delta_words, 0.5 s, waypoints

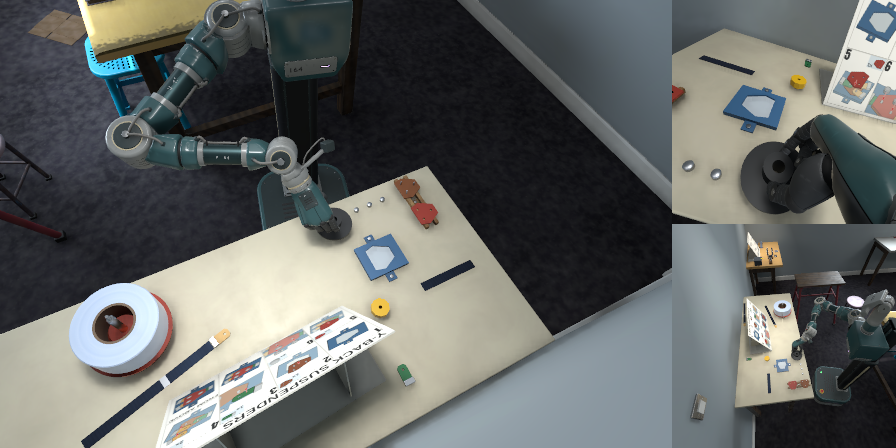R 24 912 532, 36 92 14, 35 1 -94, 20, tips 15 22 124, 16 69 125, 7 44 71, -10 40 63, -21 39 57. Base. Camera 954, 3 87 50, 100 -4 0

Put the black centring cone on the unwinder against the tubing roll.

R left 7 up 40 near 5 cw 1 close 15t502530491i503473490m500500495r500500495l500500497 B500500500
